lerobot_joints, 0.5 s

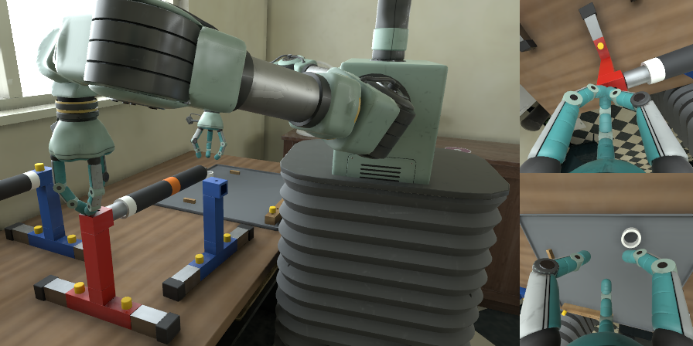R joints 98 49 -115 63 -88 85 -69, 580 -398 904, 2 22 -97, -62 -76 -19, 54, tips 0 -35 146, 30 17 147, -30 17 146. L joints 117 55 -114 101 -108 102 -77, 482 331 1016, 1 0 -100, 4 -100 0, 0, tips 0 5 145, 6 -3 145, -3 -4 145. Torso joints 350. Base. Camera 50 830 1280, 25 -91 -32, -96 -27 2
{"right_j1.pos": 98.2, "right_j2.pos": 48.9, "right_j3.pos": -115.4, "right_j4.pos": 63.2, "right_j5.pos": -88.0, "right_j6.pos": 85.3, "right_j7.pos": -68.8, "right_grip.pos": 38, "right_thumb_x.pos": 0.0, "right_thumb_y.pos": -34.7, "right_thumb_z.pos": 146.2, "right_index_x.pos": 30.4, "right_index_y.pos": 17.4, "right_index_z.pos": 146.6, "right_middle_x.pos": -30.2, "right_middle_y.pos": 17.3, "right_middle_z.pos": 146.0, "left_j1.pos": 116.9, "left_j2.pos": 54.9, "left_j3.pos": -114.4, "left_j4.pos": 101.3, "left_j5.pos": -107.6, "left_j6.pos": 102.3, "left_j7.pos": -76.7, "left_grip.pos": 0, "left_thumb_x.pos": 0.0, "left_thumb_y.pos": 4.8, "left_thumb_z.pos": 145.0, "left_index_x.pos": 6.3, "left_index_y.pos": -2.5, "left_index_z.pos": 145.1, "left_middle_x.pos": -3.3, "left_middle_y.pos": -4.1, "left_middle_z.pos": 145.1, "t1.pos": 350.2, "forward.pos": 0.0, "left.pos": 0.0, "turn_left.pos": 0.0}

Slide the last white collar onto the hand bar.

{"right_j1.pos": 93.7, "right_j2.pos": 42.1, "right_j3.pos": -119.9, "right_j4.pos": 54.9, "right_j5.pos": -94.9, "right_j6.pos": 82.2, "right_j7.pos": -67.1, "right_grip.pos": 38, "right_thumb_x.pos": 0.0, "right_thumb_y.pos": -34.8, "right_thumb_z.pos": 146.2, "right_index_x.pos": 30.5, "right_index_y.pos": 17.4, "right_index_z.pos": 146.5, "right_middle_x.pos": -29.9, "right_middle_y.pos": 18.0, "right_middle_z.pos": 145.9, "left_j1.pos": 116.0, "left_j2.pos": 55.0, "left_j3.pos": -114.6, "left_j4.pos": 101.4, "left_j5.pos": -107.8, "left_j6.pos": 101.6, "left_j7.pos": -76.5, "left_grip.pos": 34, "left_thumb_x.pos": 0.0, "left_thumb_y.pos": -25.4, "left_thumb_z.pos": 121.9, "left_index_x.pos": -29.8, "left_index_y.pos": 17.0, "left_index_z.pos": 108.8, "left_middle_x.pos": 32.5, "left_middle_y.pos": 18.6, "left_middle_z.pos": 107.1, "t1.pos": 349.9, "forward.pos": 0.1, "left.pos": 0.0, "turn_left.pos": 0.0}
